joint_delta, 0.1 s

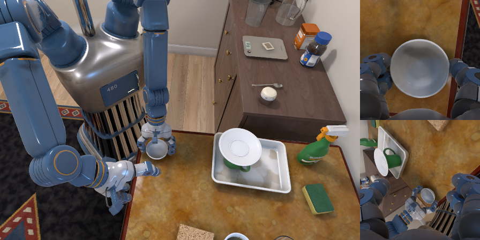R joints 4 51 -20 67 44 59 70, 641 -216 973, 29 58 -76, -26 -72 -65, 87, tips 0 -55 116, 15 54 118, -16 54 117. L joints -27 66 -13 101 4 -1 68, 507 -56 783, 31 -25 -92, -62 -79 0, 77, tips 0 50 116, 15 -50 118, -15 -49 118. Torso joints 174. Camera 861 -306 1568, -41 42 -81, 65 76 6

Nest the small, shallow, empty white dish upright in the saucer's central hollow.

R500500500500500500500501t500500500i500500500m500500500 L500500500500500500500484t500494500i500506500m500506500
